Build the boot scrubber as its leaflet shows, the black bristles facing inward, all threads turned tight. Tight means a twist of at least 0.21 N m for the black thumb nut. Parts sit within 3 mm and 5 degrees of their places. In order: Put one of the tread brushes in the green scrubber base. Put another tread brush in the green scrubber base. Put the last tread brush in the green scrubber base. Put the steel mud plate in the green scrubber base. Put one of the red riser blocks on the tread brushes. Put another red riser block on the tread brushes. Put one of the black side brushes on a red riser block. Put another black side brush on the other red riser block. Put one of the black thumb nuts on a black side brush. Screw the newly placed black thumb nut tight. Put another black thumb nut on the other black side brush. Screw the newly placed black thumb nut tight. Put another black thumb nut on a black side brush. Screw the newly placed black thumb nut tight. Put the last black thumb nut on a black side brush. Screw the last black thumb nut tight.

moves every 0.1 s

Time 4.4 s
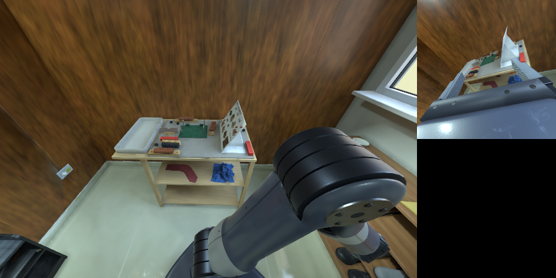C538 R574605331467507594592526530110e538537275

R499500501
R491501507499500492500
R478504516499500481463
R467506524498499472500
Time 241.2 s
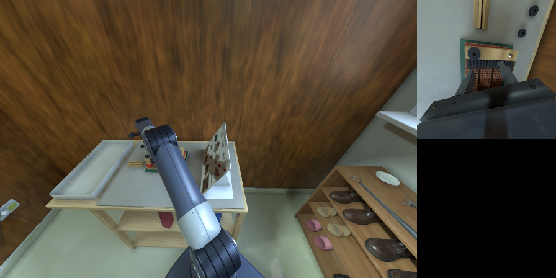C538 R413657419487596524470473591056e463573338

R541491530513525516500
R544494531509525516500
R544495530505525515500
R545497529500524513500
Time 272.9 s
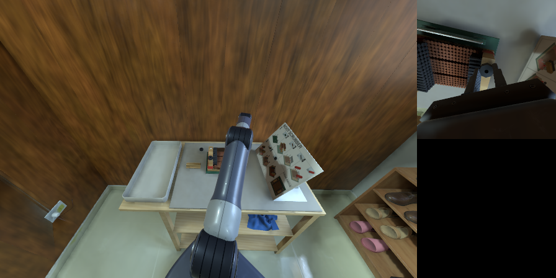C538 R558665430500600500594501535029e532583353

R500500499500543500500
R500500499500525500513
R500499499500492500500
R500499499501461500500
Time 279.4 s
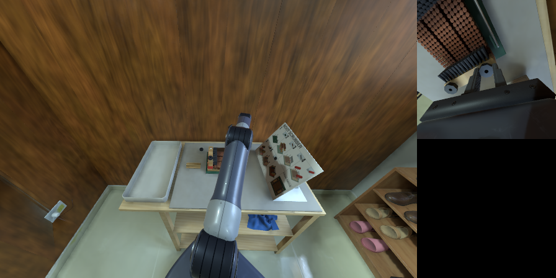C538 R558666430500600499537501593029e531583353

R500499499501555501500
R500499499501556501500
R500499499501557501500
R500499499501553501500
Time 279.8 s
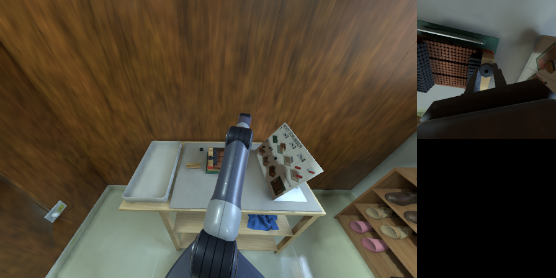C538 R558666430500600500594500534029e531583353

R500499499501543501500
R500499499500524500513
R500499499500492500500
R500499499500461500500
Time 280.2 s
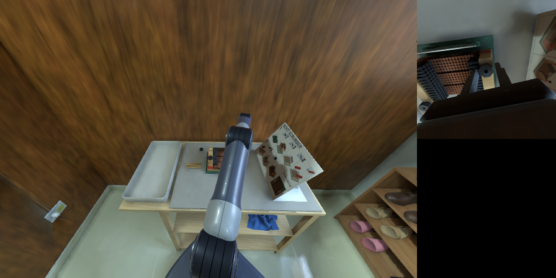C538 R558666430500600500598500522042e531583353

R499499499501446500500
R499499499501444500500
R499499499500445500500
R499500499500444499500
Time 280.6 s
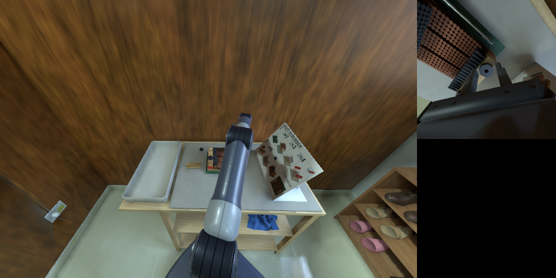C538 R558666430499600500550500587042e532583352

R499500499500444499500
R500499499500444499500
R500499499500445500500
R500499499500445500500
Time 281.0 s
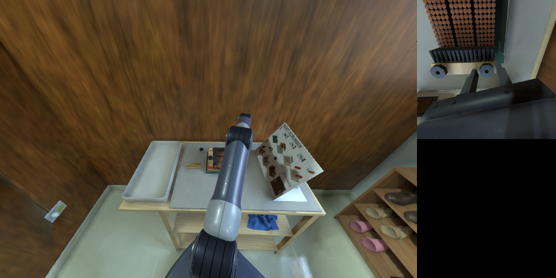C538 R558666430499600500468500595042e531583352

R500499499500445499500
R499499499500445499500
R499499499500444500500
R500499499500443500500
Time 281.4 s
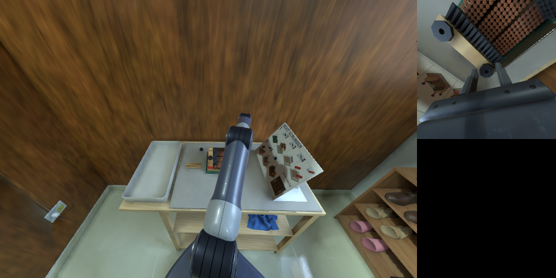C538 R558666430499600500409499540042e532583352

R500499499500444499500
R499499499500444499500
R499499499500445500500
R500499499500445500500
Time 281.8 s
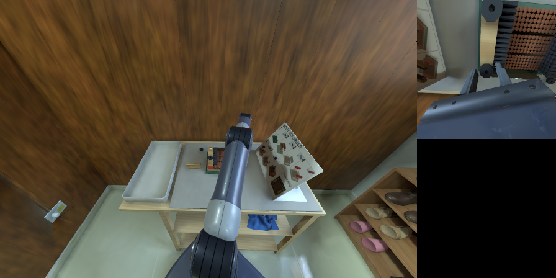C538 R558666430499600500405499468042e532583353

R500499499501445499500
R500499499501444499500
R499499499500445499500
R500499499500445499500
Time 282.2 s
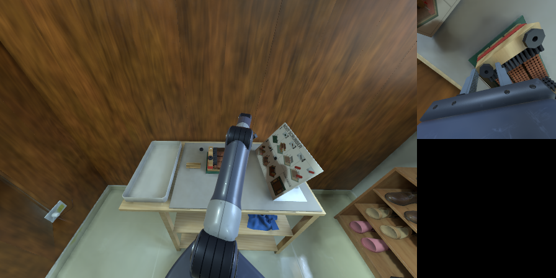C538 R558666430500600500470500405042e531583352

R499499499500444500500
R500499499500445500500
R500499499500445499500
R500499499500447499500
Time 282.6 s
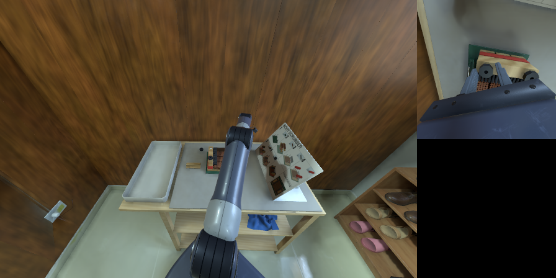C538 R558666430500600500550500413042e532583353

R499499499500457500500
R499499499501471500500
R500499499501486500500
hold
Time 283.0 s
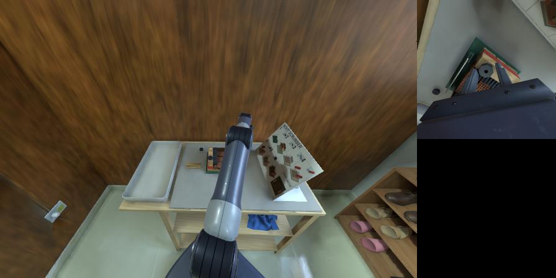C538 R558666430499600500578501437042e532583352

hold
R499499499500500500460
R499499499500500500460
R500499499500500500460
R500499499500500500467
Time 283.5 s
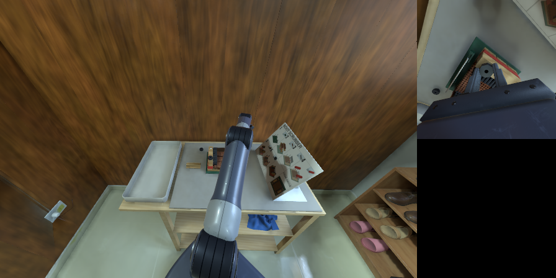C538 R558666430499600500578501437029e532583352

hold
hold
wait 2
R500499499500521500500
R500499499500543500500
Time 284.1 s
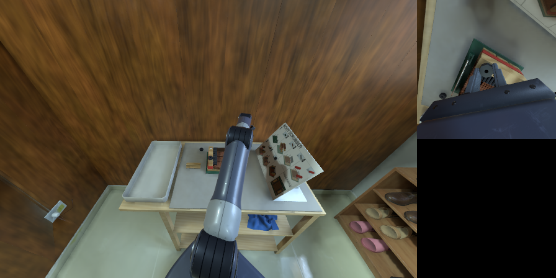C538 R558666430499600500562500422029e532583352

R500499499500550500500
R500499499500551500500
R500499499500551501500
R500499499500551501500
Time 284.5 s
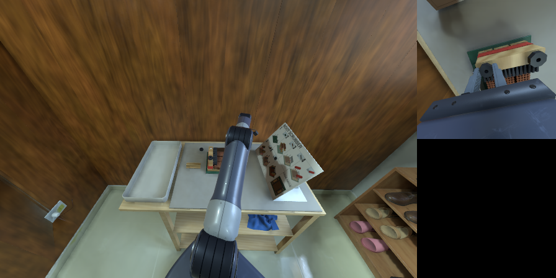C538 R558666430500600500491500400029e531583352

R500499499500550501500
R500499499500551501500
R500499499500551501500
R500499498500551501500
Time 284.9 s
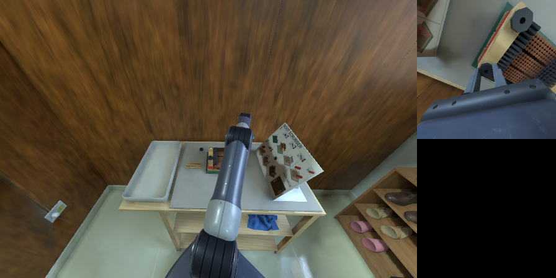C538 R558666430500600500424500435029e531583353

R500499498501551501500
R500499498501550501500
R500499498500551501500
R500499498500552501500
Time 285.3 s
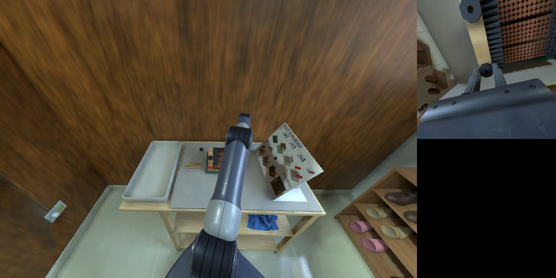C538 R558666430500600500400500497029e531583352

R500499498500551501500
R500499498500550501500
R500499498501550501500
R500499498501551501500
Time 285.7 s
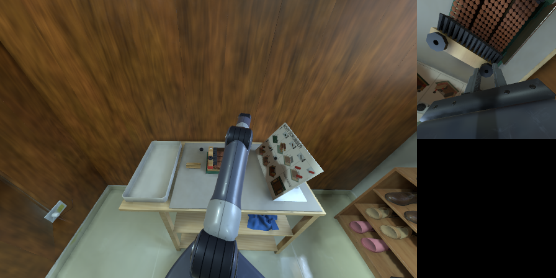C538 R558666430501600500433501574029e531583352

R500499498501551501500
R500499499501550502500
R500499499501551502500
R500499499501552501500
